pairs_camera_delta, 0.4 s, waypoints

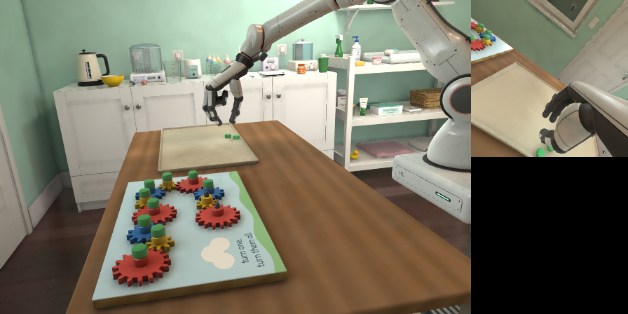R -35 -130 1220, 6 95 30, -99 10 -14, 25, tips 21 43 176, 34 90 178, 9 90 178, -14 57 94, -30 55 85. Base. Camera 348, -5 -95 -31

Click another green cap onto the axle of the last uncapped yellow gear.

position x=+4 y=+11 z=+68 rotation rx=+0.7 ry=+0.5 rz=+0.5 grip=+1 thumb thumb_x=+0 thumb_y=+0 thumb_z=+0 index index_x=+1 index_y=-1 index_z=-1 middle middle_x=+0 middle_y=-1 middle_z=+0 ring ring_x=+0 ring_y=+0 ring_z=+0 little little_x=+0 little_y=+0 little_z=+0 | base forward=+0 left=+0 turn_left=+0.0
